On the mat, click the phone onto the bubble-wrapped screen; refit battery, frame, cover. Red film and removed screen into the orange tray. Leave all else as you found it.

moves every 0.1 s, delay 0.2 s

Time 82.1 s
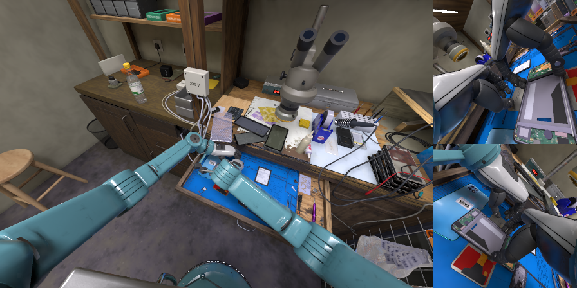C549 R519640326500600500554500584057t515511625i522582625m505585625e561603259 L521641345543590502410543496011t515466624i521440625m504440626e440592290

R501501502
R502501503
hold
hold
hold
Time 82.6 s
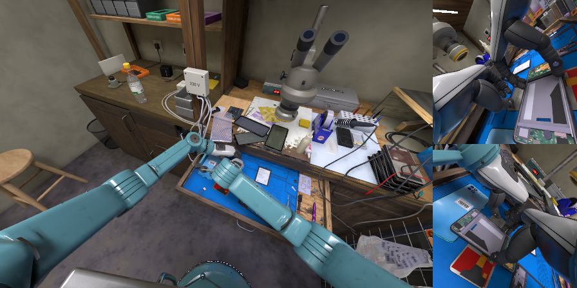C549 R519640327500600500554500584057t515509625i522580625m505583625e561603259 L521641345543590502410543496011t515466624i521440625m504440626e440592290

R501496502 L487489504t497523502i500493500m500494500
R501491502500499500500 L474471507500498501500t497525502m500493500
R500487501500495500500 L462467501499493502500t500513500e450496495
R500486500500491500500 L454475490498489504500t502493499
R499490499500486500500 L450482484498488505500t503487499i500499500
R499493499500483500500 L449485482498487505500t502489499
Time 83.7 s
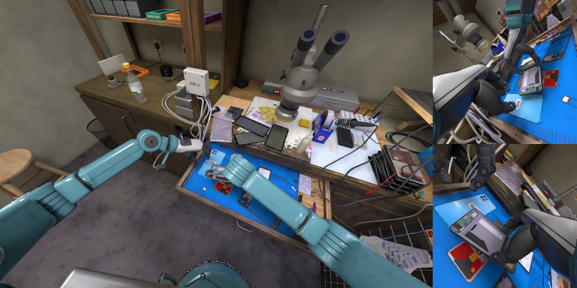C549 R519633327500600500519500598057t515509625i522580625m505583625e573600260 L481622337528595509411530465026t515474624i521433625m504433626e392584274

R497497498500481500500 L449486483497486506500
R497498498500481500500 L449486483498486506500
R497498498500481500500 L453487484498487505500
R497498498500481501500 L471492490498492503500
R496499499500481501500 L491498497499497501500
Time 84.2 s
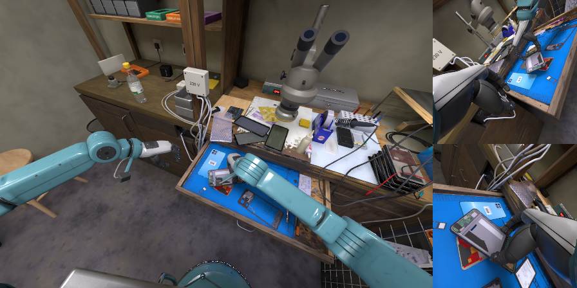C549 R517631326500600500483500599057t515509625i522580625m505583625e581598260 L453614328516598512422520441026t515474624i521433625m504433626e372563259

R497499500500481500500
R496499500499481500500
R496499500500482500500
R496499501500482501500 L500500500
R496500503500481500500
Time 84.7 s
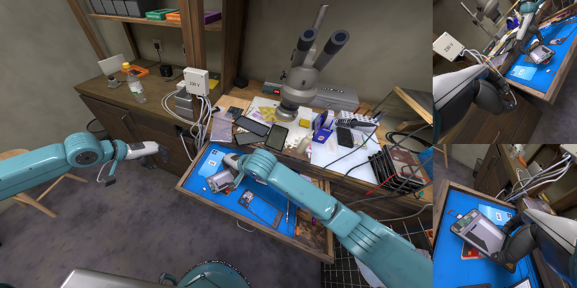C549 R515631325500600500450500586057t515509625i522580625m505583625e586593263 L448613326514598512424518437026t515474624i521433625m504433626e371561258

R494501506500481500500
R482503517500481501500
R470506530500482501500
R463508538500482500500
R464509538500483500500
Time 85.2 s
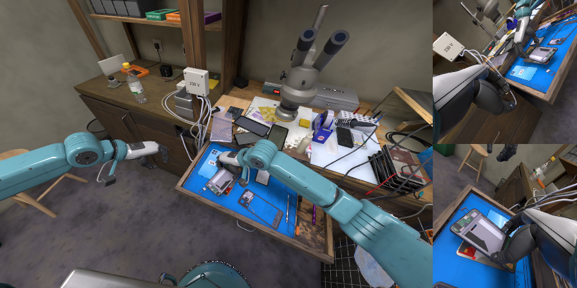C549 R509631331499600500423500564057t515509625i522580625m505583625e581588272 L448613326514598512424518437026t515474624i521433625m504433626e371561258

R473511527501488501500
R485514514501494501500
R494515505 L500500500
R498514502
R500509500
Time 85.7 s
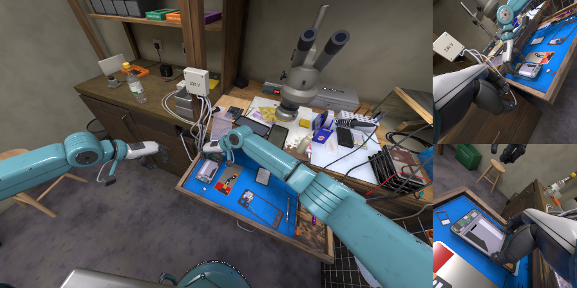C549 R495638345499600500411499545057t515509625i522580625m505583625e562582280 L448613326514598511424518437026t515474624i521433625m504433626e371561258

R500503500500500500500
hold
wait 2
Rt501510500i499496500m500497500
Rt501503500i500502500m500501500
Rt501497500i500507500m500504500
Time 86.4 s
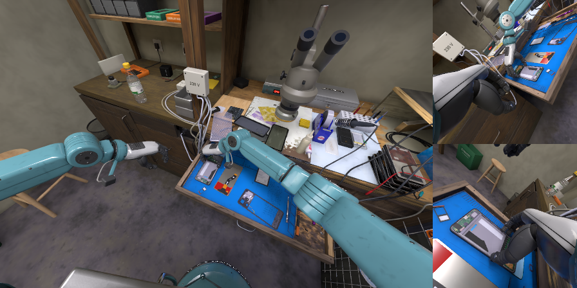C549 R495641345499600500411499545057t515509625i521580625m505583625e561582280 L448613326514598511424518437026t515474624i521433625m504433626e371561258

Rt500496500i500507500
Rt500495500
hold
hold
Rt500498499
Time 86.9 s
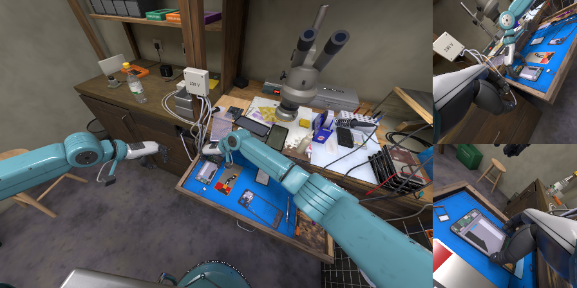C549 R495641345499600500411499545065t515507625i521587625m504587625e561582280 L448613326514598511424518437026t515474624i521433625m504433626e371561258

hold
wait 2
Rt500501501
Lt500504501i499494501m500504497
Lt500515502i498482502m500516486
Lt500528501i496473501m501521469
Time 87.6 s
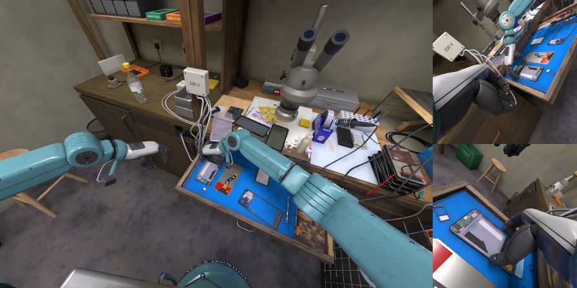C549 R495641345499600500411499545067t515505624i521588625m504587625e561582280 L448613326514598511424518437027t515475624i521431626m504434625e371561258

Lt501530498i495470497m502517460
Lt500523497i496480496m501507467
Rt501501500 Lt500513497m501502484
Lm500501494
Lm500500497
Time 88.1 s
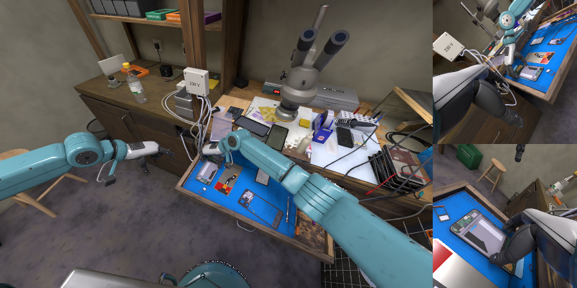C549 R495641345499600500411499545067t515506625i521588625m504587625e561582280 L448613326514598511424518437070t515511623i515395624m506456578e371561258

R502498499t500501499 L502500499t500493501i500502501
R511489493500501499500 L509502496498497502500t500487502i500508502
R523480486499504499500 L517504492497494503500t501485500i500511501
R537486479499506498500t500499500e548504489 L522504491497493503500t500488495i500512500
R545496474498507497500 L522504491497493503500t500489488i500511493
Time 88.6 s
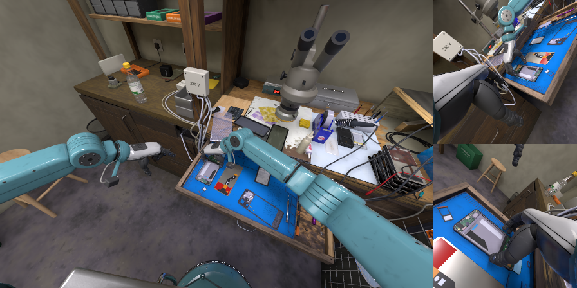C549 R500636342500600500412500548065t515507624i521588625m504587625e569583278 L452614325511599510427515434055t515500624i515403626m506456575e373565259

R548502472497507497500 L522504491496493503500t501489484i500512486
R548503472498507498500 L522505491496493504500t501491487i501511484
R543506475498506498500 L522505491496493504500t501489493i501510489
R536509479498505498500 L522504491497493503500t501490498i501510496
R521512488 L524505491497493503500t500495499i501509499
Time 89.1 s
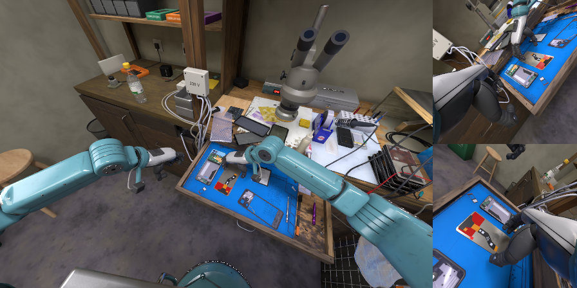C549 R524636327504600497419505558066t515506624i521588625m504587625e593586266 L463616319504600504435505424027t516482607i516423609m506456575e382579264

R507514496499501499500 L528507491497494503500i501505500
R501515500 L537512494497496502500i500503500
R500513500 L545516497498497502500
R501511499 L550518498499498501500t501497500i500501500
L551519499499498501500t500499500i500502499m500500499
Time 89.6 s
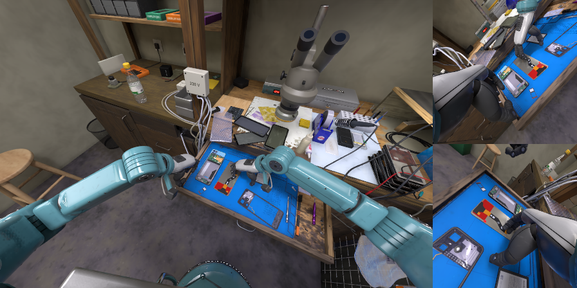C549 R529641325504600497421505561065t515506624i521586625m504586625e597588262 L481622316499600499443499418018t516477606i517432608m506457575e402594271

L550519499499498501500t500496499i501505498m500500497
Rm499503501 L549518499499498500500t500501500i500501500m501500500
L539519499t500497499i500502499m500500499e534508504
Ri499503500m499504501 L528520500500499500500t500499501i499497501m500500502
L518521501i500498501
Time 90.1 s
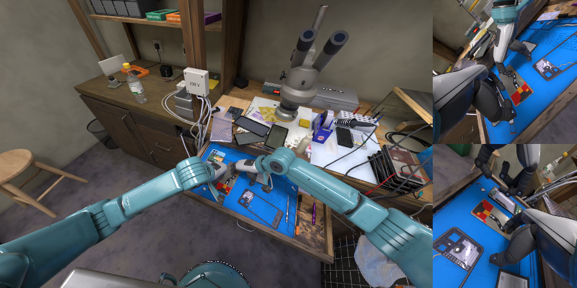C549 R529641325503600497420504560065t515506624i521586625m504586625e597588262 L506632314498600497446496416014t517474606i518435607m507457573e427603275

L512520501
Ri500504500m500505501 L509520501
L508518501
L505512501
Ri500504501m500505502
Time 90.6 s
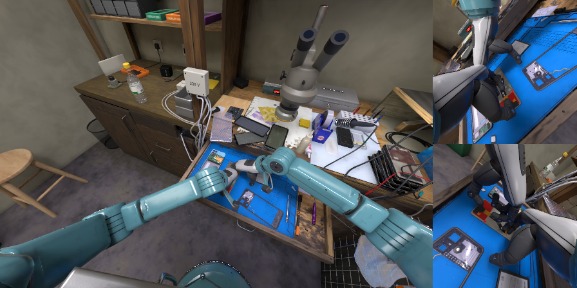C549 R529641325503600497420504560065t515506624i521586625m504586625e597588261 L513642314498600497447496415013t517473607i518433608m506457575e433605273

Rm500506502 L500501501
hold
Ri499505500
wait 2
Ri500504499 L500500502
hold
Rm499506500
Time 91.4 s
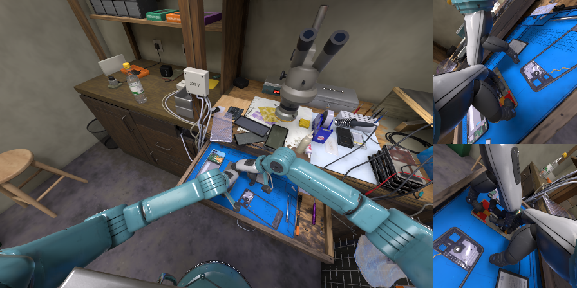C549 R529641325503600498420504560066t515506624i521588626m504587625e597588261 L514643314498600497447496416013t517473607i518433608m506457575e433605272

Rm499507501
Ri501500500
Ri500499500 L502504501
L503509501500499500500
Ri500498501 L503511501500498500500
Rm500506502 L501508501
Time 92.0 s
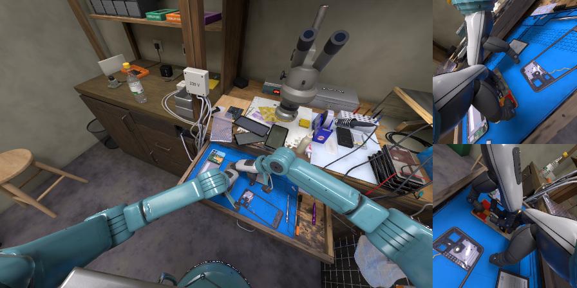C549 R529641325503600498421504561068t515506624i521590625m504587625e597588261 L514644315498600497447496415013t517473607i518433608m506457575e434605272

Ri501497500 L500505500
Ri501497500m500506502 L499503498
Ri501496500 L498503497
L498503497
L498503497i499499501
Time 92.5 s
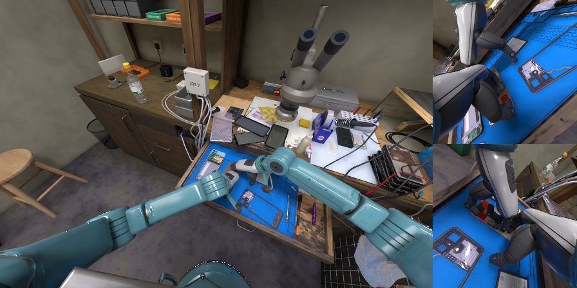C549 R529641325503600498421504561067t515506624i522588625m504588625e597588261 L515646314498600497448497415013t517473607i518433607m506457575e434606271

Ri500497500 L498503498
hold
Ri499498500
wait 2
L497503499
Ri500500501 L497502498
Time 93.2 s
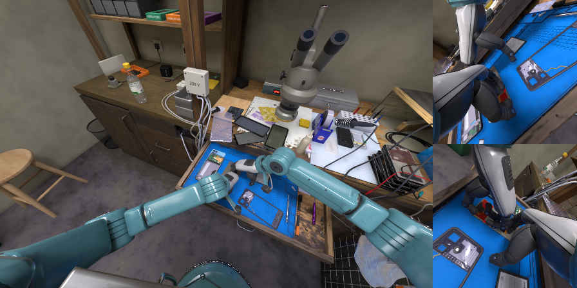C549 R529641325503600498421504561066t515506624i521586625m504588625e597588261 L514646314499600498448497415014t517473607i517432607m506457575e433606270

L497501498i500501501
L497500499i500502500
L498498499
Ri500501500 L499497500i500502500
Rm499505502 Li500501500
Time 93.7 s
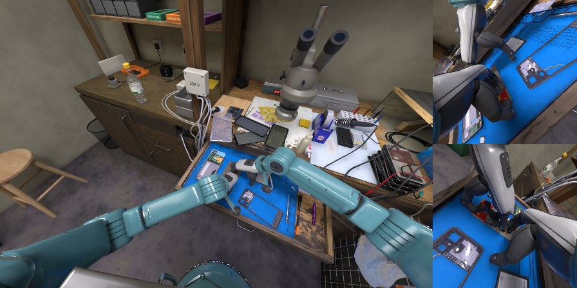C549 R529641325503600498421504561066t515506624i521586626m504588625e597588261 L513646313498600497448497415014t517473607i517432608m506457575e433606270

hold
hold
R502503498t500499500i500504499m500507501 L494480495
R502495499 L486461491501501499500e486494506
R499488501i500502500m500506501 L473459491502503498500
R495482503m500500499 L462466493502505498500
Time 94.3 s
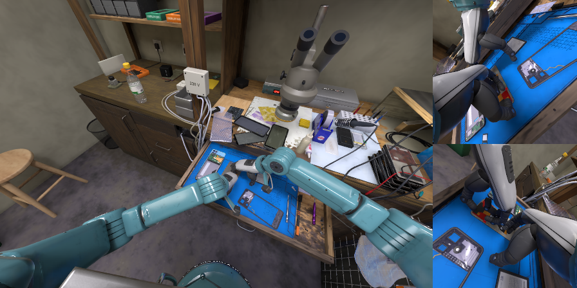C549 R529641324504600497421505561069t515506624i521588625m504590626e597587261 L512639311498600497448497415013t517473607i517433608m506457575e429605271

R490485507i500499500m500496499 L455471494503506498500
R484489512m500495499 L453474495504507498500
R480492514 L452475497504507498500
R479494515500499500500 L451477499503508497500
R475496517501498501500 L452481507503510497500
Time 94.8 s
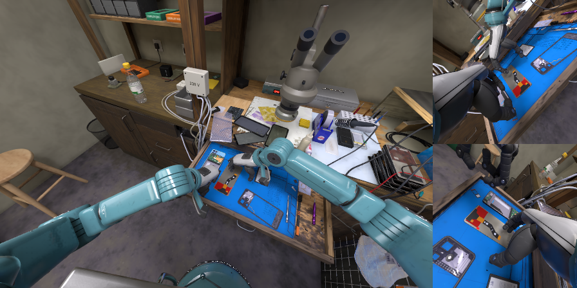C549 R524634328505600495421507560069t515505624i521589625m504590626e592585268 L490622308503600504440505420013t517473607i517433608m506457575e404597268

R471497519501496502500 L453486516503512496500
R465500520502494502500 L454491524503514496500
R460502520502493503500 L455494527503515495500
R458504519502491504500 L457494529503514495500
R461504518503490504500 L458494529503514495500
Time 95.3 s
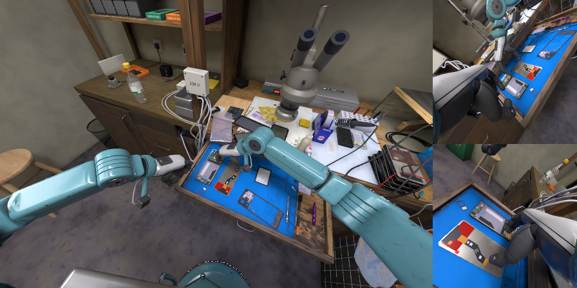C549 R509632338503600497416504555069t515505624i521589625m504589625e575583277 L465614316511599508424514436013t517473607i517433608m506457575e376570262

R474503512503493502500 L459495529504514495500
R489501505 L459495529504514495500
L472495520503510496500
L489497508501505497500
hold
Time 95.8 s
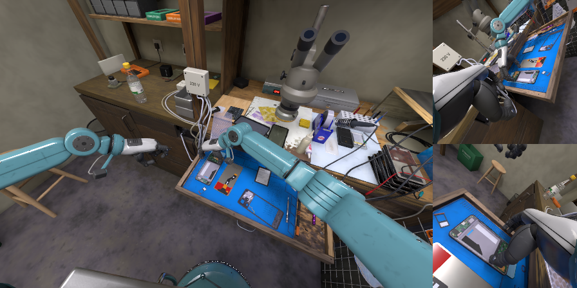C549 R495634345499600500411499545069t515505624i521589625m504589625e563581281 L443611332522597511413524458013t517473607i517433608m506457575e371559260

hold
hold
hold
hold
L501500498
hold
